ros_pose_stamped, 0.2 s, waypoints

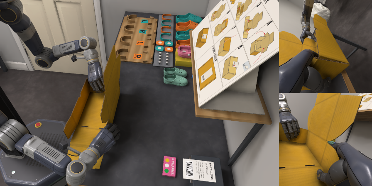R 574 -155 804, 1 69 -73, 54 61 58, 43, tips 21 26 122, 20 85 125, 4 84 125, -12 77 122, -28 79 109. L 489 100 811, 42 -6 -91, -4 100 -9, 19, tips 12 -29 123, 21 -64 124, 4 -62 124, -13 -61 122, -28 -62 109. Base. Camera 760 -646 1618, -6 68 -73, 99 12 2
right_pose: {position: {x: 0.5737, y: -0.1550, z: 0.8038}, orientation: {x: -0.264, y: -0.891, z: -0.354, w: 0.102}}
right_gripper: {position: 0.0428}
right_thumb: {thumb_x: 0.0213, thumb_y: 0.0263, thumb_z: 0.1222}
right_index: {index_x: 0.0205, index_y: 0.0846, index_z: 0.1250}
right_middle: {middle_x: 0.0043, middle_y: 0.0836, middle_z: 0.1253}
right_ring: {ring_x: -0.0123, ring_y: 0.0774, ring_z: 0.1219}
right_little: {little_x: -0.0277, little_y: 0.0791, little_z: 0.1088}
left_pose: {position: {x: 0.4894, y: 0.1002, z: 0.8105}, orientation: {x: -0.030, y: 0.976, z: -0.038, w: 0.213}}
left_gripper: {position: 0.0194}
left_thumb: {thumb_x: 0.0122, thumb_y: -0.0287, thumb_z: 0.1233}
left_index: {index_x: 0.0213, index_y: -0.0639, index_z: 0.1245}
left_middle: {middle_x: 0.0040, middle_y: -0.0623, middle_z: 0.1242}
left_ring: {ring_x: -0.0128, ring_y: -0.0614, ring_z: 0.1221}
left_little: {little_x: -0.0276, little_y: -0.0625, little_z: 0.1093}
base: {forward: 0.0000, left: 0.0000, turn_left: 0.000}

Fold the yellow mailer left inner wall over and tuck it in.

right_pose: {position: {x: 0.5723, y: -0.1519, z: 0.7958}, orientation: {x: -0.262, y: -0.892, z: -0.354, w: 0.103}}
right_gripper: {position: 0.0500}
right_thumb: {thumb_x: 0.0154, thumb_y: 0.0174, thumb_z: 0.1241}
right_index: {index_x: 0.0208, index_y: 0.0812, index_z: 0.1250}
right_middle: {middle_x: 0.0043, middle_y: 0.0834, middle_z: 0.1253}
right_ring: {ring_x: -0.0124, ring_y: 0.0772, ring_z: 0.1219}
left_pose: {position: {x: 0.4894, y: 0.0997, z: 0.8090}, orientation: {x: -0.030, y: 0.976, z: -0.038, w: 0.212}}
left_gripper: {position: 0.0204}
left_thumb: {thumb_x: 0.0155, thumb_y: -0.0333, thumb_z: 0.1229}
left_index: {index_x: 0.0208, index_y: -0.0635, index_z: 0.1246}
left_middle: {middle_x: 0.0040, middle_y: -0.0639, middle_z: 0.1252}
left_ring: {ring_x: -0.0128, ring_y: -0.0605, ring_z: 0.1219}
left_little: {little_x: -0.0276, little_y: -0.0630, little_z: 0.1093}
